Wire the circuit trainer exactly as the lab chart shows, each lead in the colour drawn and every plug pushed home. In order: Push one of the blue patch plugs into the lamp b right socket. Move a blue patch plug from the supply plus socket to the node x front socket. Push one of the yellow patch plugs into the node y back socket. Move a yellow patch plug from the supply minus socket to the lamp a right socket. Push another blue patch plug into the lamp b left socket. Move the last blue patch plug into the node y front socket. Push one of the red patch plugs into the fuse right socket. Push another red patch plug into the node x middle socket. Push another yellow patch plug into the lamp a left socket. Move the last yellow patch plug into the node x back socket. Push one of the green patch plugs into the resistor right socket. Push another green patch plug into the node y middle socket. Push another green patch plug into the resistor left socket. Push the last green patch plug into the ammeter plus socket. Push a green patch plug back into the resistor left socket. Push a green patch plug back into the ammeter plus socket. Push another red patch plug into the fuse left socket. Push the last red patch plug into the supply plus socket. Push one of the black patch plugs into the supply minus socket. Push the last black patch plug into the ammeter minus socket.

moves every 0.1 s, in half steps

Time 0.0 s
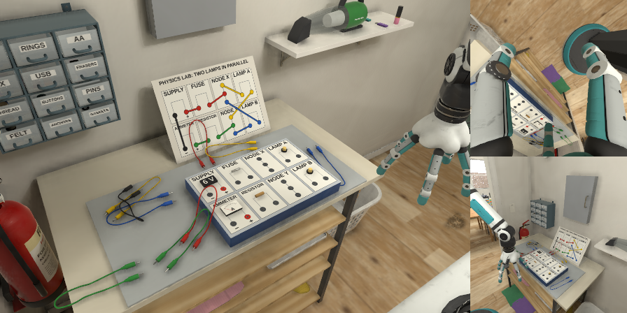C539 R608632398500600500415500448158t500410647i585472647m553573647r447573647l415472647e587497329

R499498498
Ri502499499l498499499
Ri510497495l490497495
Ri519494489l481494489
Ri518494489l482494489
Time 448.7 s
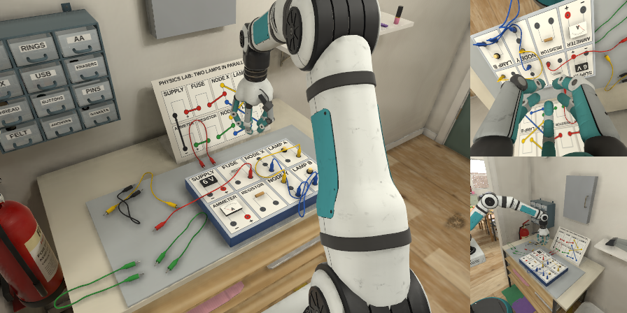C539 R515642459500600500420500561033t500476647i523492647m514520646r486520647l477493646e532542366

hold
hold
hold
R486498487t500500493i563480500m501502486r499501486l437479500
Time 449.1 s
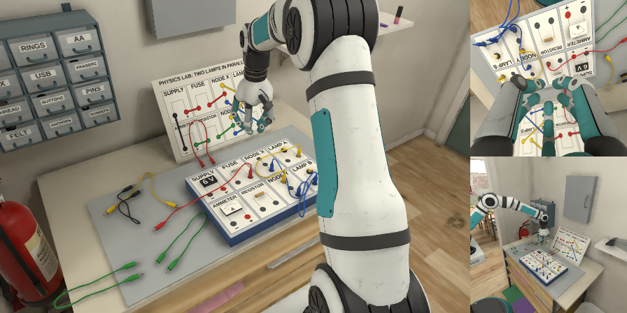C539 R515643459500600500420500561033t500476647i524492647m514519646r486520646l476492647e532542366

R469498477t500498487i585473487l415472487
R459498472
R459498472i540487480
R461498473i513495490
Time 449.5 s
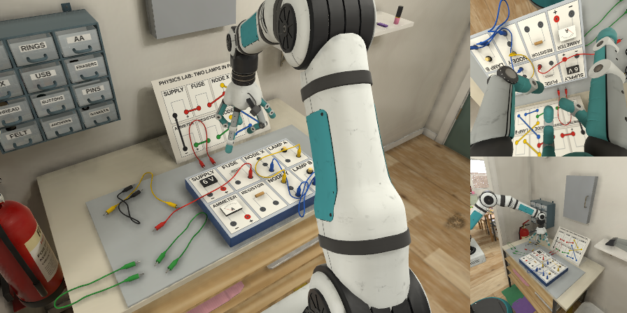C539 R506643454500600500420500561036t500474634i606466636m515521633r485521633l395466635e530540363

R464498477t500501498l491497492
R479498483t500499499i504498496
Ri503499497
Rt500499500i505499496
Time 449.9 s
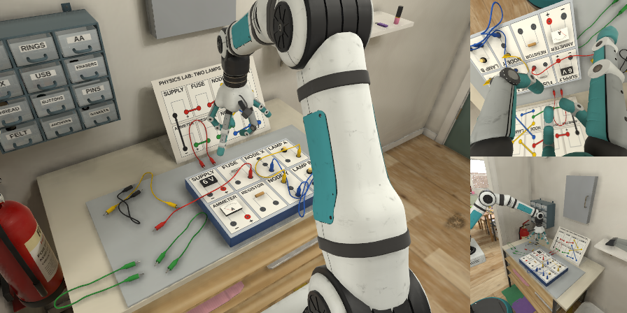C539 R502642451500600500420500561036t500474633i605466636m515521632r485521633l388463629e528539361

hold
hold
Ri504499496
Ri496501503l505502504
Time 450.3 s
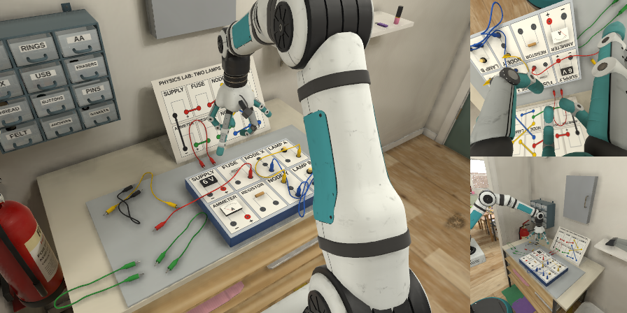C539 R502642451500600500420500561036t500474633i609465632m515521632r485521633l388463629e528539361

Ri491503507l516505512
Ri488504509l516505512
Ri483505511l517505511
Ri483505510l517506509
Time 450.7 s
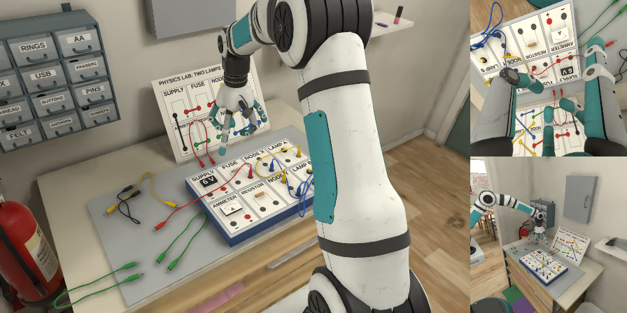C539 R502642451500600500420500561036t500474633i592470645m515521632r485521633l405469642e528539361

Ri482506509l518506508
Ri482506507l518506507
Ri483505505l518506506
Ri488504503l519506504
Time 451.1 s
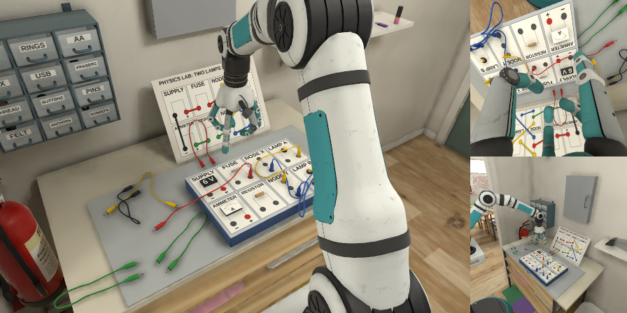C539 R502642451500600500420500561036t500474633i571477654m515521632r485521633l426476650e528539361

Ri490503502l519506503
Ri490503501l519506502
Ri491503501l519506501
Ri492503500l518506499
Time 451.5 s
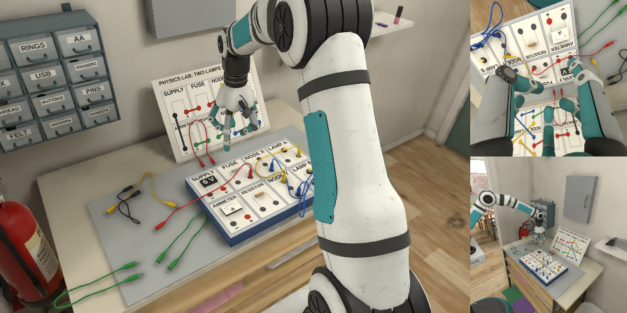C539 R502642451500600500420500561036t500474633i560480655m515521632r485521633l449483653e528539361

R489498491500504500500i493502500
R466498476499510502500i494502499l509503498
R444498462497520503500i494502499l507502497
R427498452495532504500i494502499l506502497
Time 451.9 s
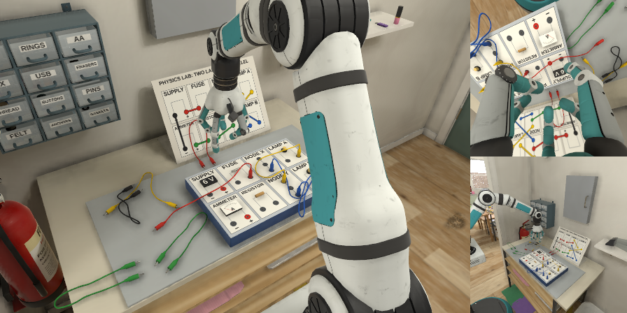C539 R494642446499600499428500569036t500474633i552483654m515521632r485521633l461487650e526538359

R414498445493542504500i493502499l506502497
R409500440491550505500i493502498l505502497
R406500437489556505500i494502498
R404498437488560503500i495502498
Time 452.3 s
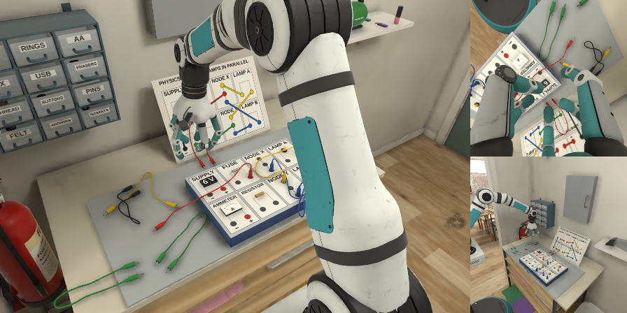C539 R473643433495600493459504591036t500474633i544486652m515521632r485521633l467489647e520537355

R404504439487564504500i494502498
R407518441484566502500i494502498
R419542448484566502500i495502497
R437570459484564500500i495502497
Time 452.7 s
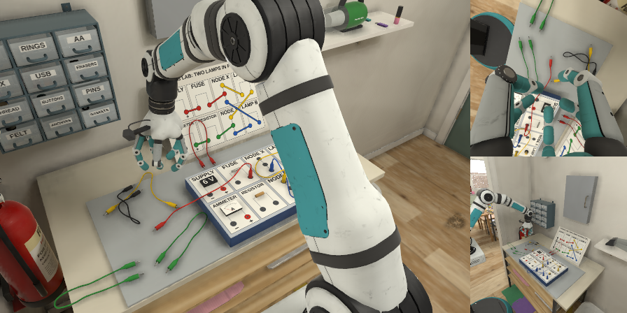C539 R454649421489598487506514599036t500474633i537488649m515521632r485521633l467489646e512539354

R461592473484562500500i496501497
R482608488483560498500i497501498
R496612495485554498500
R502612499487548497500
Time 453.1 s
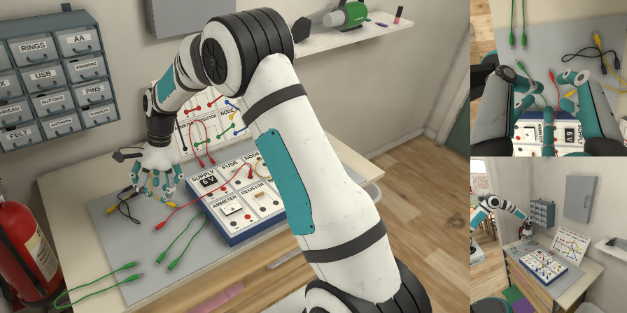C539 R449672418484597480546525585036t500474633i534489647m515521632r485521633l467489646e506549362

R504602501489540499500
R504592501492530500500
R504576499494518500500
R504562499
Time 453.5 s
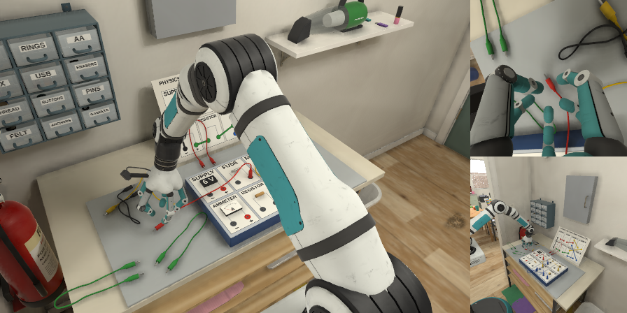C539 R449690418482596477561529574036t500474633i534489647m515521632r485521633l467489646e502560370

R502540499
R504516499
hold
hold
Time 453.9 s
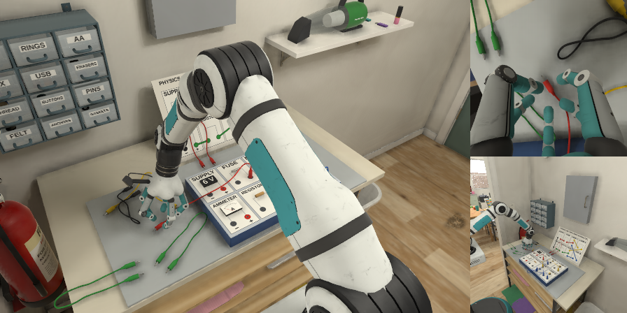C539 R450695418481596477561529573036t500474633i534489647m515521632r485521633l467489646e501563371

R502498499
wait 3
R504498501
hold
hold
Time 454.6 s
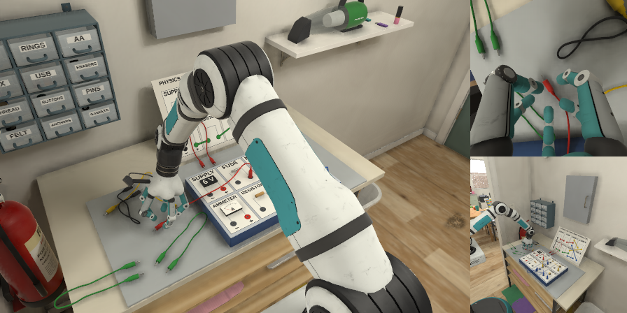C539 R450695418481596477561529573036t500474633i534489647m515521632r485521633l467489646e501563372

hold
R499502498500498500500
R498506499500496500500
R498506499
hold
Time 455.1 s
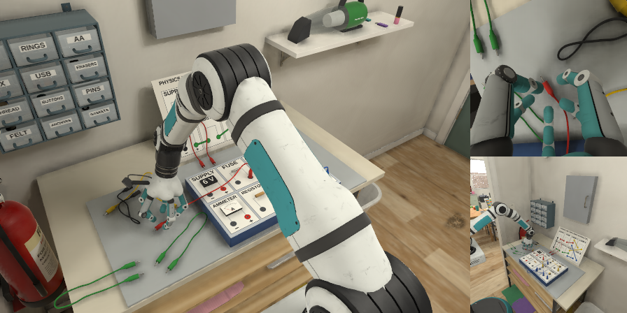C539 R449696418482596477560529574036t500474633i534489647m515521632r485521633l467489646e501565372

R502498499
hold
Ri498500500l502500500
hold
Ri496501499l504501499
Ri496502499l504501499
Rl504501499
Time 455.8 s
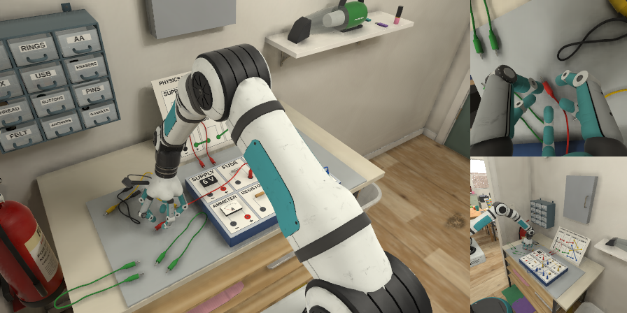C539 R449696418482596477560529574036t500474633i530490646m515521632r485521633l470490646e501565372

Ri496501499l504501499
Ri496501499l504501499
Ri496501499l504502499
Ri496501499l504502498
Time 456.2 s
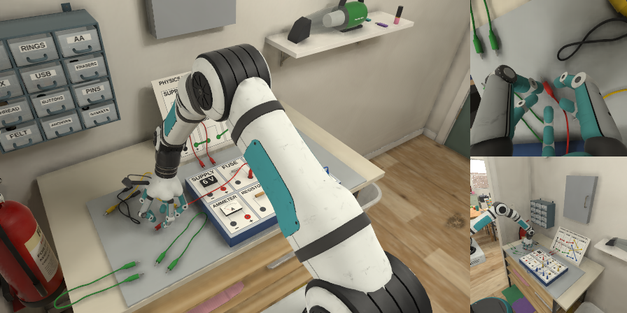C539 R449696418482596477560529574036t500474633i526491645m515521632r485521633l474491645e501565372

Ri496501498l504502498
Ri496501498l504501498
Ri496501498l504501498
Ri496501498
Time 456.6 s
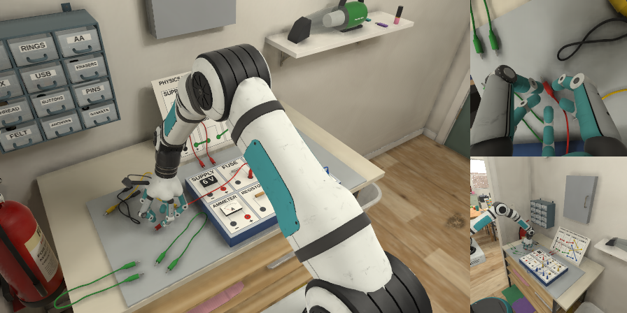C539 R449696418482596477560529574036t500474633i522492643m515521632r485521633l479493643e501565372

R502500499i497501499
R502508499i497501499l502501499
R502516499i497501499
R502520499
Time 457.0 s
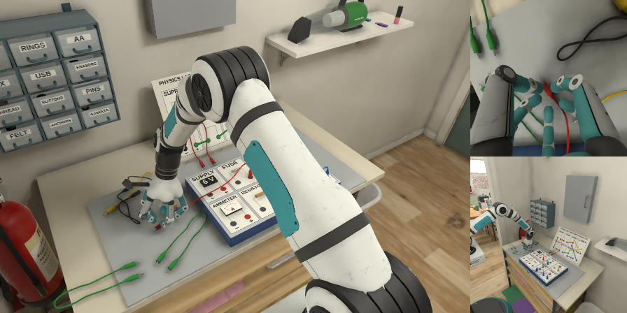C539 R449698418482596477560529574036t500474633i518494642m515521632r485521633l481494641e500566373

R502518499i497501499l502500500
R504512499i497501499l502500500
R504508499i497501499
Ri497501498l502501499
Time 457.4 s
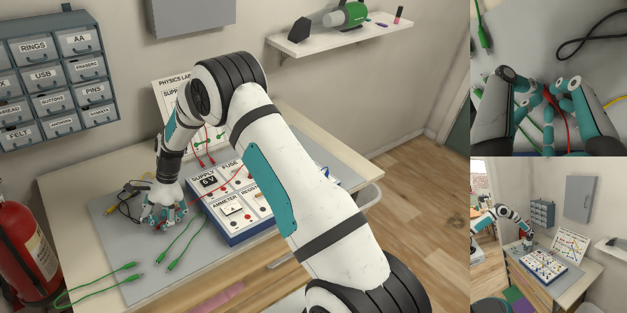C539 R449701418482596477560529574036t500474633i516494641m515521632r485521633l483494641e500568373

R502500499l502501499
R502500499i498501499l502501499
Ri498501499l502501499
Rl502501499
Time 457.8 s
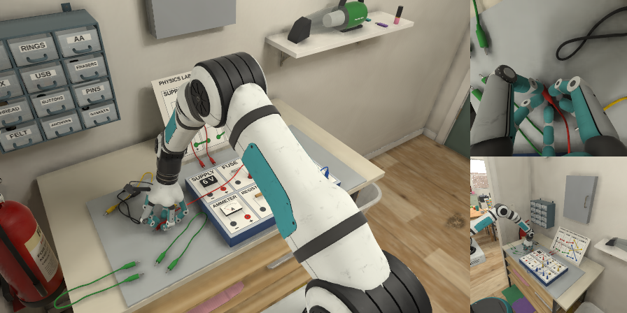C539 R449702418482596477560529574036t500474633i513496640m515521632r485521633l485495640e499569374

R502498499i498501499l502501499
R502500499
Ri498501499l502501499
hold
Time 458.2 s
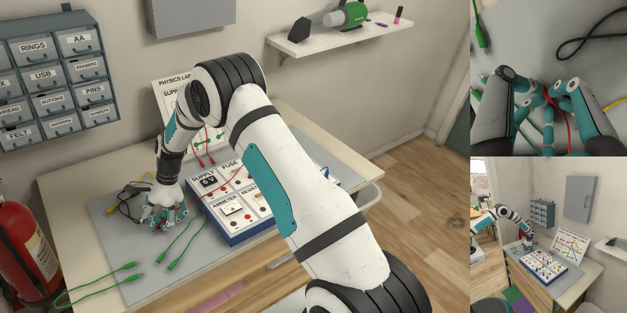C539 R449703418482596477560529574036t500474633i511496639m515521632r485521633l486496640e499569374

Ri498501499l502500500
R502500499
hold
Ri499500500
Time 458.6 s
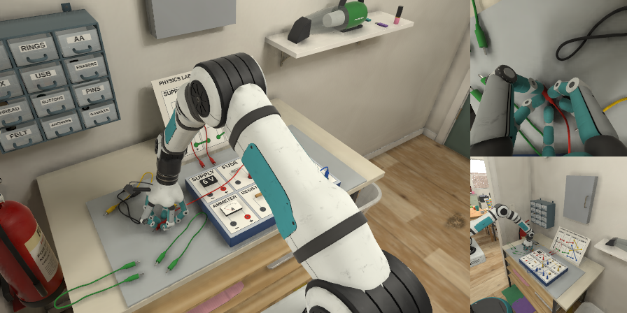C539 R449703418482596477560529574036t500474633i510497638m515521632r485521633l487496640e499569374

hold
hold
R502502499l501501499
R502504499
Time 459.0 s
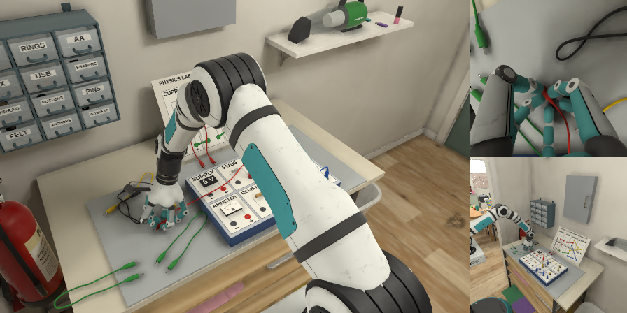C539 R449703418482596477560529574036t500474633i510496639m515521632r485521633l487495640e499569374

R502504499
R502504499
hold
hold
Ri490503496l509503498
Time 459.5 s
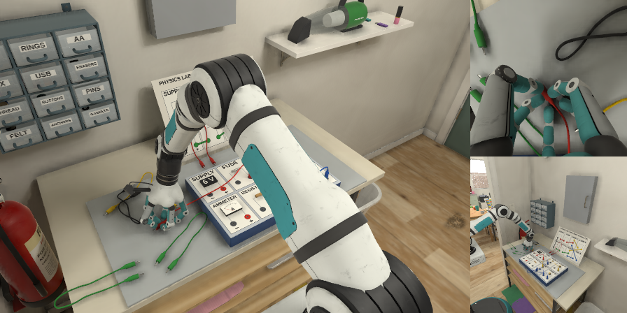C539 R449703418482596477560529574036t500474633i510496639m515521632r485521633l486495639e499569374

Ri489504494l510504497
Ri490503495
hold
hold
hold
